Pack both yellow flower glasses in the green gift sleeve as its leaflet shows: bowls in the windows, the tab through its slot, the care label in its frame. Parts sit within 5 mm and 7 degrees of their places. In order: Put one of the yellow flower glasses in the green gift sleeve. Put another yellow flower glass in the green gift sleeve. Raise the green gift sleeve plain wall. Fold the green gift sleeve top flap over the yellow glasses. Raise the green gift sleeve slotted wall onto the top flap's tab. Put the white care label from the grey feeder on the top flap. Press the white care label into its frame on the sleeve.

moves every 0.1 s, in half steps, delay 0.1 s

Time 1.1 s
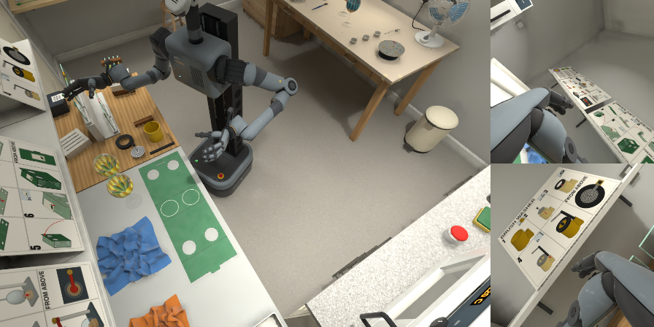C559 R313709459488496401401498512096t517487622i529606624m506607625r482607621e371765570 L454718398407485466464517592096t517513622i529394624m506393625r482393621e549733499

hold
Lt500501499i500498499
Lt500508497i501491496m500495498r500498499
Lt500515492i502484491m500490494r499492495
Lt500519489i502479486m500482488r498485490
Lt500516488i502483487m500482486r498483488
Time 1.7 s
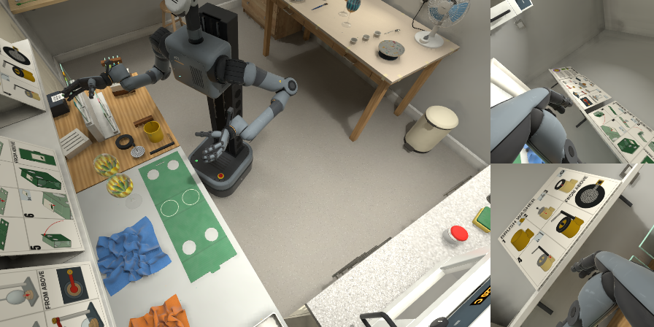C559 R313709459488496401401498512096t517487622i529606624m506607625r482607621e371765570 L454718398407485466464517592096t517521619i530387621m506388622r482390619e549733499

Lr499489492
Lt500505495i501496494m500493494r499492494
Lr499494495
Li500499499
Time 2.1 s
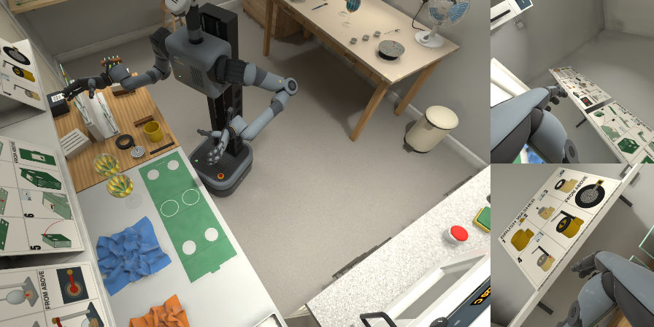C559 R313709459488496401401498512096t517487622i529606624m506607625r482607621e371765570 L454718398407485466464517592096t517536607i532371608m506370608r480373608e549733499

Lr500498498
L498496497502502503500
L494490495506504511500
L490486490511508517500
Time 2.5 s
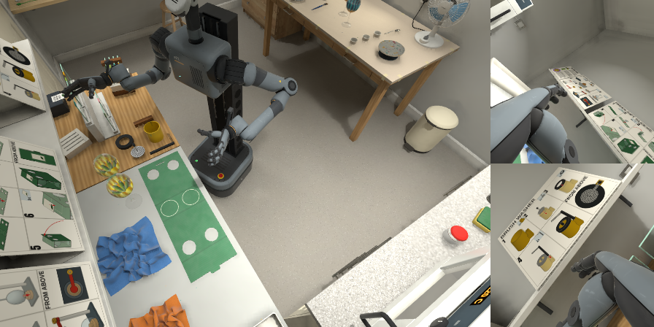C559 R313709459488496401401498512096t517487622i529606624m506607625r482607621e371765570 L454717398407484467465515592096t517537606i532370607m506369607r479369604e549734498

L487480487514510522500
L483472485516514528500
L478466484521518534500
L474460479526522541500e487526450
